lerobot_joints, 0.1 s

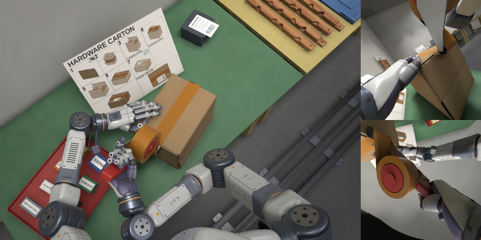R joints 47 -8 -84 112 -52 -110 -69, 445 74 1204, 73 -52 45, 69 55 -48, 0, tips 26 74 94, 22 75 124, 7 32 70, -9 30 66, -20 20 65. L joints 55 19 -60 49 130 -71 -87, 587 9 940, -15 -57 -81, 0 82 -58, 29, tips 42 -97 69, 25 -137 104, 4 -146 109, -13 -140 103, -38 -114 95. Torso joints 781. Base. Camera 142 43 2030, 35 -14 -93, -39 -92 0
{"right_j1.pos": 47.1, "right_j2.pos": -7.9, "right_j3.pos": -83.6, "right_j4.pos": 111.9, "right_j5.pos": -52.1, "right_j6.pos": -109.6, "right_j7.pos": -68.5, "right_grip.pos": 0, "right_thumb_x.pos": 25.7, "right_thumb_y.pos": 73.7, "right_thumb_z.pos": 93.9, "right_index_x.pos": 22.2, "right_index_y.pos": 74.6, "right_index_z.pos": 123.9, "right_middle_x.pos": 7.0, "right_middle_y.pos": 32.3, "right_middle_z.pos": 70.3, "right_ring_x.pos": -8.8, "right_ring_y.pos": 30.2, "right_ring_z.pos": 66.3, "right_little_x.pos": -19.9, "right_little_y.pos": 20.1, "right_little_z.pos": 65.1, "left_j1.pos": 54.8, "left_j2.pos": 18.9, "left_j3.pos": -60.4, "left_j4.pos": 49.2, "left_j5.pos": 129.6, "left_j6.pos": -70.7, "left_j7.pos": -86.9, "left_grip.pos": 30, "left_thumb_x.pos": 42.4, "left_thumb_y.pos": -97.3, "left_thumb_z.pos": 68.6, "left_index_x.pos": 25.2, "left_index_y.pos": -136.9, "left_index_z.pos": 103.8, "left_middle_x.pos": 3.8, "left_middle_y.pos": -146.1, "left_middle_z.pos": 108.9, "left_ring_x.pos": -12.5, "left_ring_y.pos": -139.8, "left_ring_z.pos": 102.9, "left_little_x.pos": -38.2, "left_little_y.pos": -114.0, "left_little_z.pos": 94.9, "t1.pos": 780.7, "forward.pos": 0.0, "left.pos": 0.0, "turn_left.pos": 0.0}

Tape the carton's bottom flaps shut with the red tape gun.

{"right_j1.pos": 46.8, "right_j2.pos": -9.0, "right_j3.pos": -83.4, "right_j4.pos": 111.0, "right_j5.pos": -52.1, "right_j6.pos": -109.5, "right_j7.pos": -68.3, "right_grip.pos": 0, "right_thumb_x.pos": 26.8, "right_thumb_y.pos": 87.3, "right_thumb_z.pos": 77.5, "right_index_x.pos": 21.9, "right_index_y.pos": 63.2, "right_index_z.pos": 123.3, "right_middle_x.pos": 7.0, "right_middle_y.pos": 32.3, "right_middle_z.pos": 69.7, "right_ring_x.pos": -8.9, "right_ring_y.pos": 30.6, "right_ring_z.pos": 65.1, "right_little_x.pos": -19.7, "right_little_y.pos": 18.2, "right_little_z.pos": 61.2, "left_j1.pos": 54.4, "left_j2.pos": 17.7, "left_j3.pos": -60.9, "left_j4.pos": 46.7, "left_j5.pos": 129.0, "left_j6.pos": -70.6, "left_j7.pos": -88.0, "left_grip.pos": 28, "left_thumb_x.pos": 41.8, "left_thumb_y.pos": -97.1, "left_thumb_z.pos": 69.4, "left_index_x.pos": 25.1, "left_index_y.pos": -136.9, "left_index_z.pos": 103.9, "left_middle_x.pos": 3.1, "left_middle_y.pos": -142.2, "left_middle_z.pos": 112.3, "left_ring_x.pos": -15.5, "left_ring_y.pos": -131.7, "left_ring_z.pos": 109.9, "left_little_x.pos": -38.3, "left_little_y.pos": -113.8, "left_little_z.pos": 95.0, "t1.pos": 780.1, "forward.pos": 0.1, "left.pos": -0.1, "turn_left.pos": 0.0}
